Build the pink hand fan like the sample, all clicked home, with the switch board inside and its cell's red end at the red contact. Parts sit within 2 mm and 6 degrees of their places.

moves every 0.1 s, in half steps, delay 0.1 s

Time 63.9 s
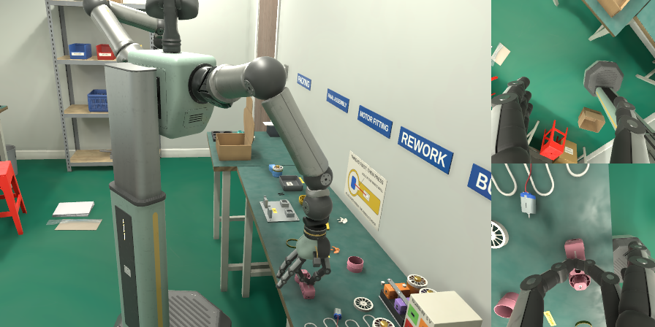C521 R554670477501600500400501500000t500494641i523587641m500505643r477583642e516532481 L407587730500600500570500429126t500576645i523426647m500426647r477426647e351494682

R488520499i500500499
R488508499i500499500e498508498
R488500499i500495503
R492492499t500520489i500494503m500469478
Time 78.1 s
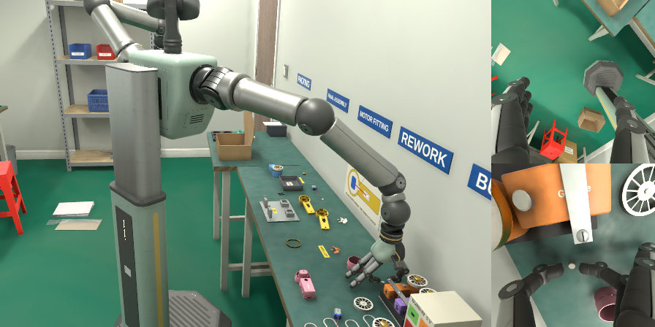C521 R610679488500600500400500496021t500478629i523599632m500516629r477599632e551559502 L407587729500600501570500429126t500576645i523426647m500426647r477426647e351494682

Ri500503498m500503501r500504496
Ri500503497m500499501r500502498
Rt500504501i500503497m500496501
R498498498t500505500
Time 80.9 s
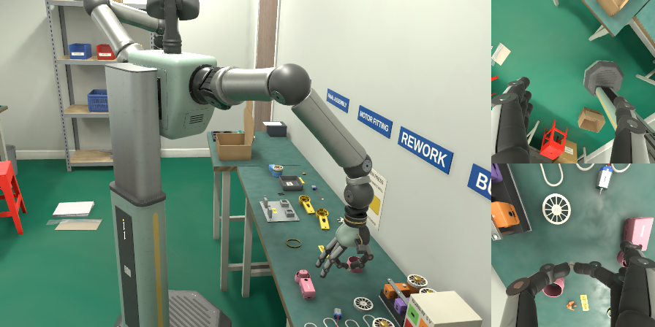C521 R579664485500600500400500496004t500486629i523578645m500508631r477580644e530536487 L407587729500600501570501429126t500576645i523426647m500426647r477426647e351494682

R390502491500498502500r500498501e444466482
R406506492
R426510494
R452512495
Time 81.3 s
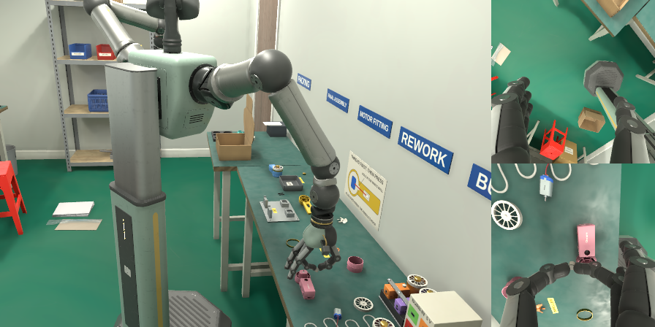C521 R556665483500600499400500495004t500486629i523578645m500508631r477578645e518528484 L407587729500600501570500429126t500576645i523426647m500426647r477426647e351493682

R474510497
R488508499
R496504500
hold
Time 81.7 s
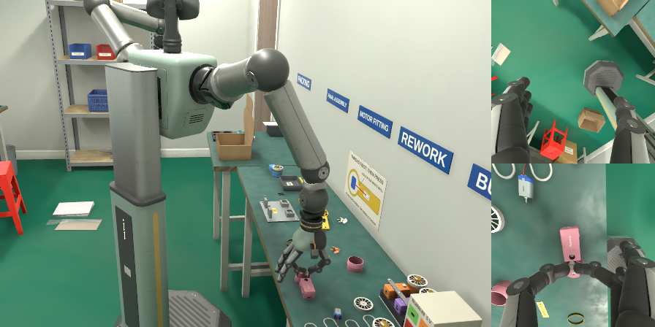C521 R551667482500600500400500495004t500486629i523578645m500508631r477577645e516527483 L407587729500600501570500429126t500576645i523426647m500426647r477426647e351494682

hold
hold
hold
hold
hold
R500500500
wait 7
R498502500
R498506500500498500500
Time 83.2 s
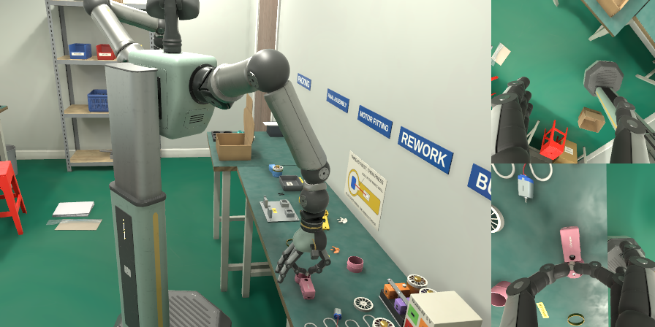C521 R551667482500600500400500495004t500486629i523578645m500508631r477577645e517528483 L407587729500600501570500429126t500576645i523426647m500426647r477426647e351494682

R498510498
R498514498
R498516500
R498514500
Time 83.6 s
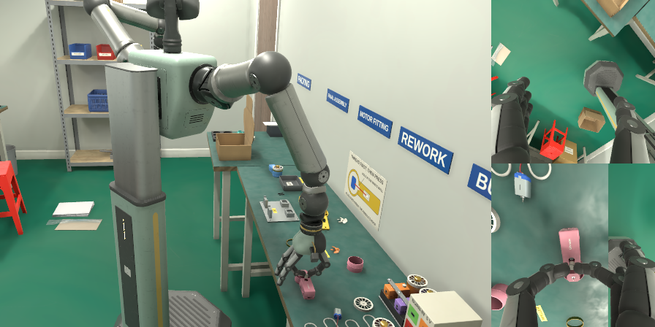C521 R551670482499600500400499494004t500486629i523578645m500508631r477577645e518529483 L407587729500600501570500429126t500576645i523426647m500426647r477426647e351494682

R498512500
hold
R500506502
hold
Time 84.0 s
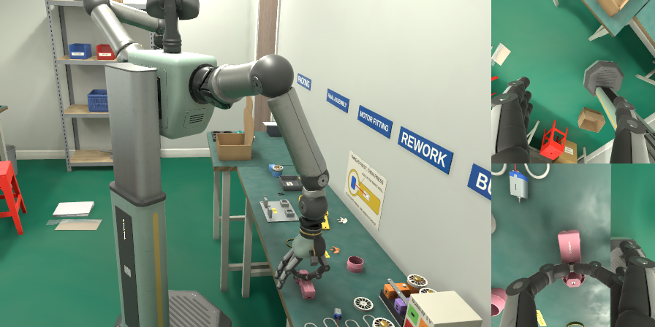C521 R551672482500600499400500494004t500486629i523578645m500508631r477577645e519531483 L407587729500600501570500429126t500576645i523426647m500426647r477426647e351493682

hold
hold
R500502504
R498500504
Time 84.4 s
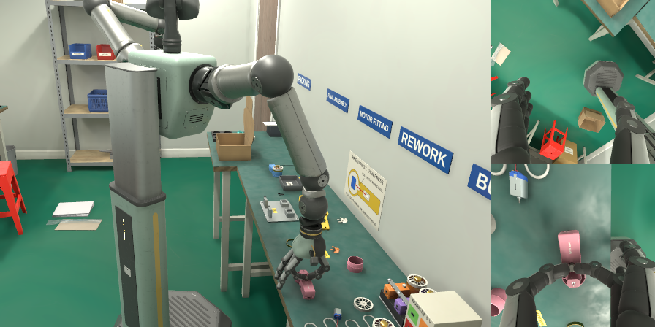C521 R551672482500600499400500494004t500486629i523578645m500508630r477577645e520531483 L407587729500600501570500429126t500576645i523426647m500426647r477426647e351494682

hold
R498500502
hold
R498500500
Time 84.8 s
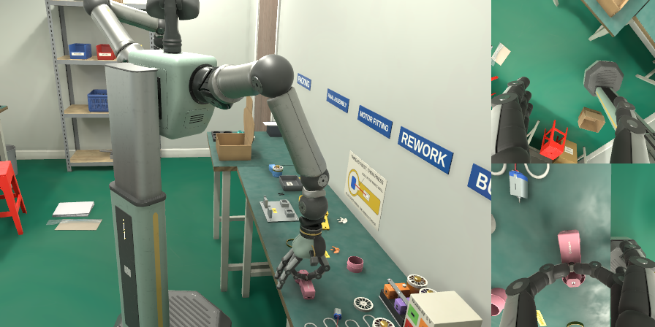C521 R551672482500600500400500494004t500486629i523578645m500508631r477577645e519531483 L407587729500600501570500429126t500576645i523426647m500426647r477426647e351494682

hold
R500500500
R502500502
hold
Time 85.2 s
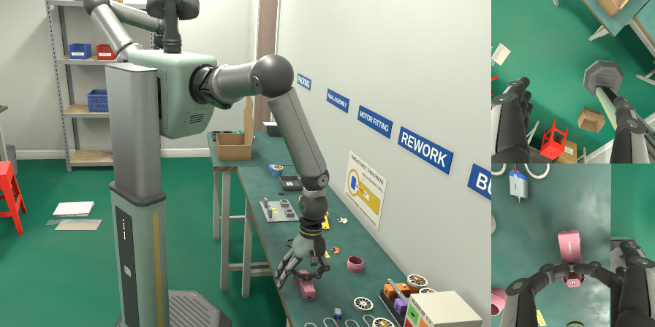C521 R551672482500600500400500494004t500486629i523578645m500508631r477577645e519531483 L407587729500600501570500429126t500576645i523426647m500426647r477426647e351494682

R500500504
R498500504
hold
R496502500
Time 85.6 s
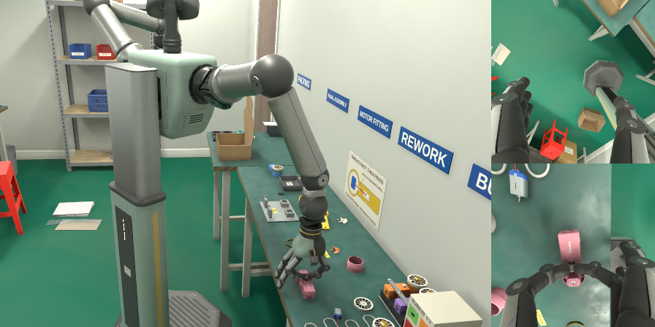C521 R551672482500600500400500494004t500486629i523578645m500508631r477577645e519531483 L407587729500600501570500429126t500576645i523426647m500426647r477426647e351493682

R496502498
hold
R498500498
R500500498
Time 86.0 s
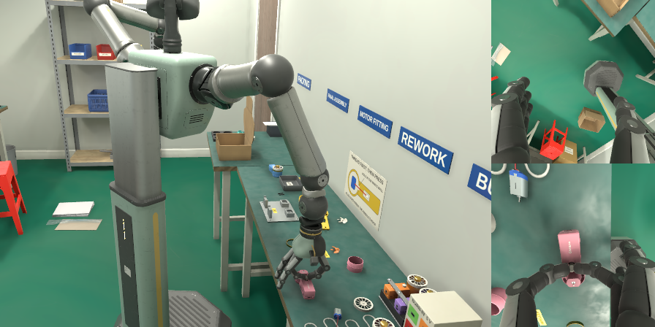C521 R551672482500600500400500494004t500486629i523578645m500508631r477577645e519531483 L407587729500600501570500429126t500576645i523426647m500426647r477426647e351493682

R502502500
hold
R500502502
R498504502
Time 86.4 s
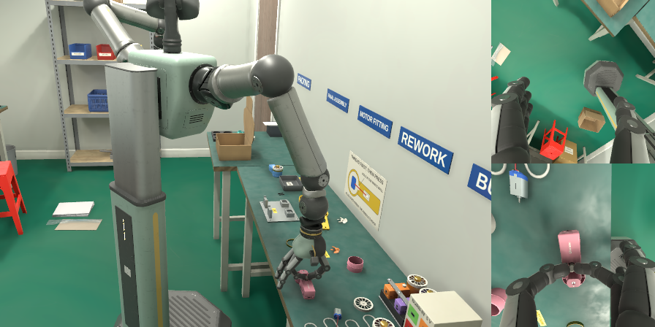C521 R551672482499600500400499494004t500486629i523578645m500508631r477577645e520531483 L407587729500600501570500429126t500576645i523426647m500426647r477426647e351493682

hold
hold
hold
R498502504
R497500506
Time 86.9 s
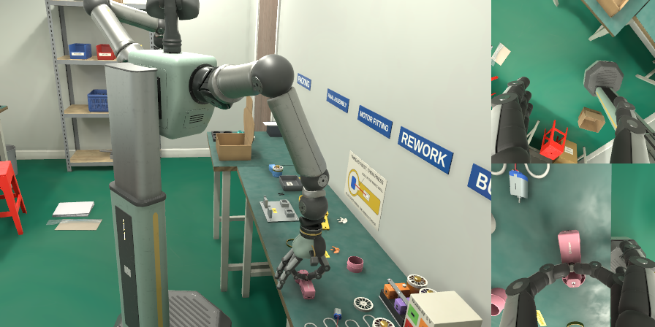C521 R551672482500600500400500494004t500486629i523578645m500508631r477577645e520531483 L407587729500600501570500429126t500576645i523426647m500426647r477426647e351494682

hold
R496500502
R496500500e490504495
R498500496e496504498
